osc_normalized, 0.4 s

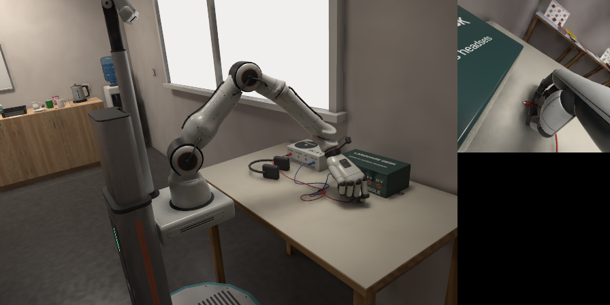R 622 -281 -4, 5 -1 -100, -15 -99 0, 0, tips 25 54 153, 27 81 156, 9 64 89, -14 60 80, -31 59 73. Base. Camera -334 -1039 660, 46 82 -34, 85 -52 -10

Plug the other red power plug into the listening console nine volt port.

[0.015, -0.001, 0.002, 0.000, 0.001, 0.084, 0.90, -0.001, -0.053, 0.008, -0.007, 0.050, 0.001, 0.000, -0.006, 0.019, 0.001, 0.002, 0.013, -0.004, -0.006, 0.012, 0.000, 0.000, 0.000]
